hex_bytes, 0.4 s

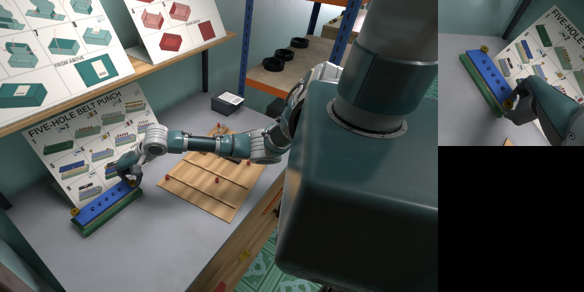R -274 663 568, -2 100 0, -98 -2 22, 10, tips 16 29 124, 16 63 125, 7 45 63, -10 43 56, -22 42 51. Base. Camera 736, 2 66 75, 100 -3 0

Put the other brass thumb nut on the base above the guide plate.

7FE7FA826808800839FFF800800800800800800800800800800800800800800800800800800
